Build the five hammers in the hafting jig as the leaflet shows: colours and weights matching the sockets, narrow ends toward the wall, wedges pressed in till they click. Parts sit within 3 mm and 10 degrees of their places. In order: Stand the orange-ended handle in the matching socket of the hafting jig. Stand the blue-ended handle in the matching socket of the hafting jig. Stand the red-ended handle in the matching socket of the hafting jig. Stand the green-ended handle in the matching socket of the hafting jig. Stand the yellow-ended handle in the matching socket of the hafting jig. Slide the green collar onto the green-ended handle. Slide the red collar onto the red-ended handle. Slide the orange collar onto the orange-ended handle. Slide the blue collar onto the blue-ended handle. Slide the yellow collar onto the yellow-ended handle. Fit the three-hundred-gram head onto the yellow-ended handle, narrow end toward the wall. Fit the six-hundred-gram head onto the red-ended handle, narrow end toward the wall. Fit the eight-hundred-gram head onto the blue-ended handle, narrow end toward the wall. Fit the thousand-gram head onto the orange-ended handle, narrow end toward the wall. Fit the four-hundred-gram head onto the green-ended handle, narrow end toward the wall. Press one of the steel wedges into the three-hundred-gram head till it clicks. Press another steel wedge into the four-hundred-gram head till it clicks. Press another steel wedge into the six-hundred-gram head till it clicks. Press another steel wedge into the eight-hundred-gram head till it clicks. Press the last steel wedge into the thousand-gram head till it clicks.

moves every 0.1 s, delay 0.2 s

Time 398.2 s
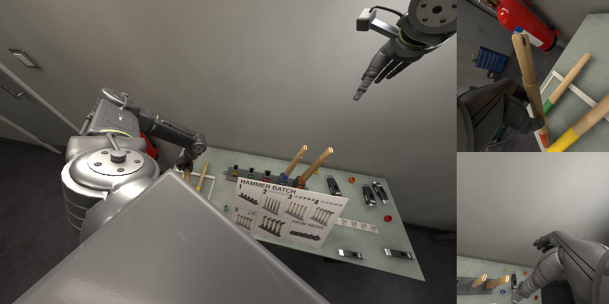C555 R583549334500600500563500577081t513490603i518589604m503590605r489590602l476588586e600513246 L451666342505593464596486478015t513480604i513443605m505462553r491465547l482465543e425566333 E539555

L509481510510518496500
L513481513511519494500
L517478516511519493500
L520475518511519492500
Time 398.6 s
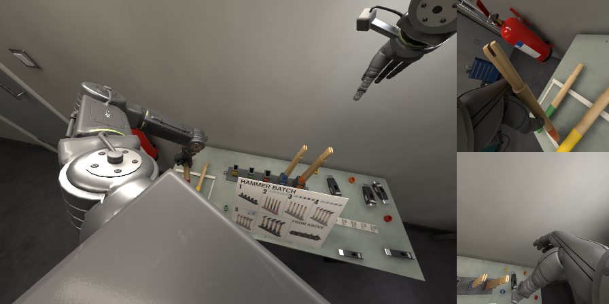C555 R583549334500600500563500577081t513490603i518589604m503590605r489590602l476588586e600513247 L453657344503596471591486462015t513480604i513443605m505462553r491465547l482465543e420561331 E539555

L524473521511519491500
L527471521511519491500
L531470522511518490500
L535469521511518490500
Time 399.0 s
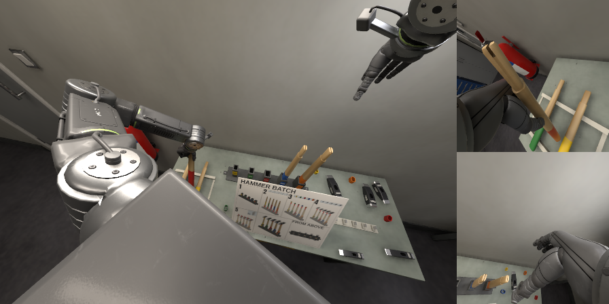C555 R583549334500600500563500577081t513490603i518589604m503590605r489590602l476588586e600513247 L459649351506598482579484441015t513480604i513443605m505462553r491465547l482465543e417557329 E539555

L539469519510518489500
L543470517510519489500
L547470514509519490500
L551471511509519490500
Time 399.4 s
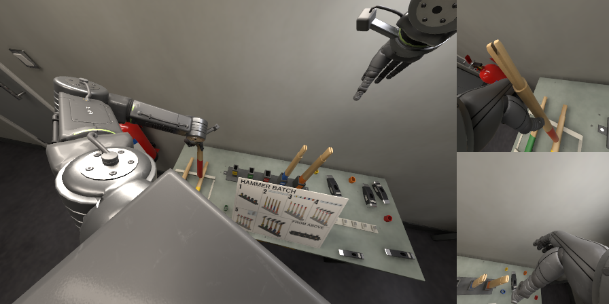C555 R583549334500600500563500577081t513490603i518589604m503590605r489590602l476588586e600513247 L471639359515599492562484423015t513480604i513443605m505462553r491465547l482465543e415555329 E539555

L556473506508520490500e517500513
L559476501508520491500
L562479495507521492500
L563482489505520493500
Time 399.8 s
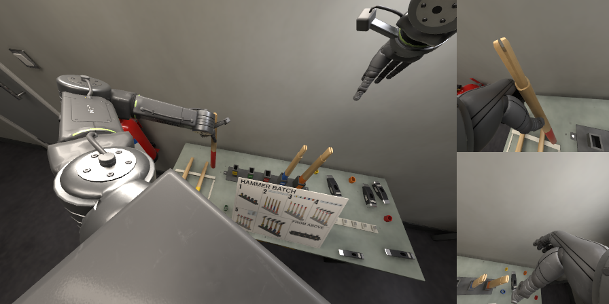C555 R583549334500600500563500577081t513490603i518589604m503590605r489590602l476588586e600513247 L489630364526597497541487410015t513480604i513443605m505462553r491465547l482465543e418555331 E539555

L563486483504520493500
L563489479503520494500
L562493475502520495500e538508517
L562497472502520495500e542508516
